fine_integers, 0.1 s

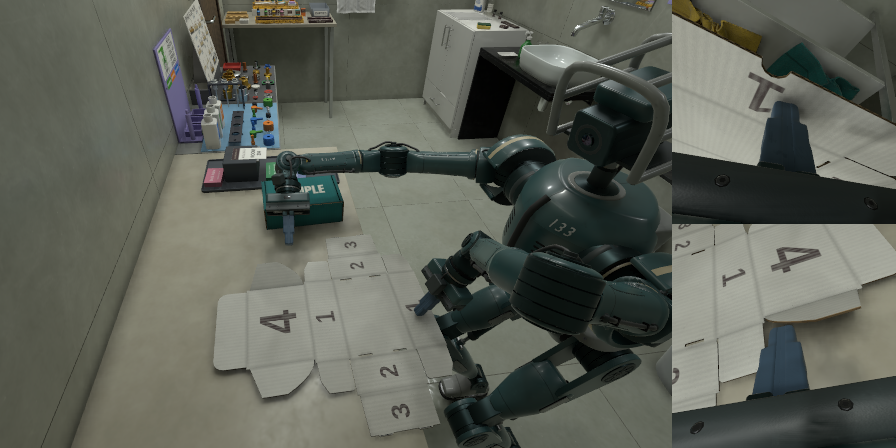R 636 -175 883, 5 84 -54, 100 -6 0, 0. L 346 31 817, 44 -2 -90, -22 97 -13, 0. Base. Camera 637 527 1525, -13 -75 -65, -99 15 2
63576,-17463,88262,-16717,-15684,-9205,0,34638,3068,81713,-3379,26633,-1042,0,0,0,0

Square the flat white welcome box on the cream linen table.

63566,-17504,88213,-16719,-15673,-9214,0,34836,3119,79716,-3397,26680,-1030,0,3,-4,0
